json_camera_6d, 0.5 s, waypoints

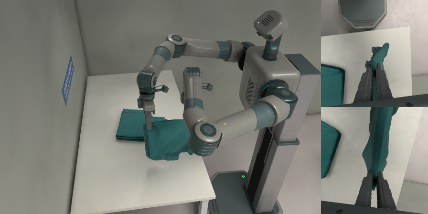R -57 91 1339, 1 80 60, 18 59 -79, 10. L 140 69 1366, 1 80 60, 17 59 -79, 8. Base. Camera 2007, -1 -80 -60
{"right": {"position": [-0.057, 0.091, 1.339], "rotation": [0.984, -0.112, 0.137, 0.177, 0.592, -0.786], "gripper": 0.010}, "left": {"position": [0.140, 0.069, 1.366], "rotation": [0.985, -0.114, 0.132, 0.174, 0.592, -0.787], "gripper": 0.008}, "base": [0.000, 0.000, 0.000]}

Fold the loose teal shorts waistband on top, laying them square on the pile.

{"right": {"position": [-0.056, 0.090, 1.338], "rotation": [0.984, -0.111, 0.138, 0.177, 0.592, -0.786], "gripper": 0.006}, "left": {"position": [0.142, 0.068, 1.365], "rotation": [0.985, -0.115, 0.132, 0.174, 0.592, -0.787], "gripper": 0.004}, "base": [0.003, -0.002, 0.004]}
